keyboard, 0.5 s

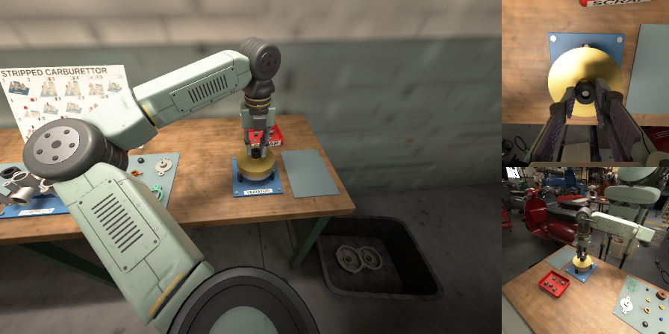R 16 363 421, 0 100 0, 99 0 11, 28. Base. Head -5 46. Camera 482, 0 72 69, 100 0 0

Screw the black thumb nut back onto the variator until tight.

> s1 e64 x9
